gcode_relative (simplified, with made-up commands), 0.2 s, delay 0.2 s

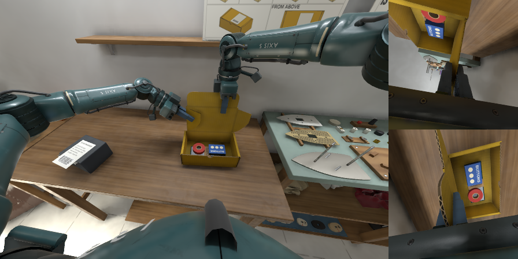R 548 -42 189, 0 -2 -100, -100 -8 0, 3. L 536 83 147, 6 -82 -57, 100 7 0, 7. Base. Head 8 42. Camera 112 12 468, 74 10 -67, 14 -99 0

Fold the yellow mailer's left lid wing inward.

T1 G91 G1 X-0.7 Y0.8 Z0.7 A0.0 B0.0 C0.0 S0.0
T2 G91 G1 X-0.8 Y-0.1 Z-0.1 A0.0 B0.1 C0.2 S3.9
